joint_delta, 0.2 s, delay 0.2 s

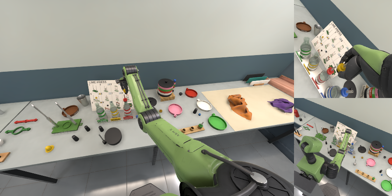R joints 57 -10 62 -82 -9, 724 -43 321, 0 0 -100, 96 27 0, 23, tips 14 27 124, 24 65 125, 5 65 125, -10 43 56. Torso joints 883. Base. Camera 128 -25 783, 69 -22 -69, -30 -95 0

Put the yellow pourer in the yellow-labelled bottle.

R499499501499500486t503532487i497481493m500483493r500500500 B520501572
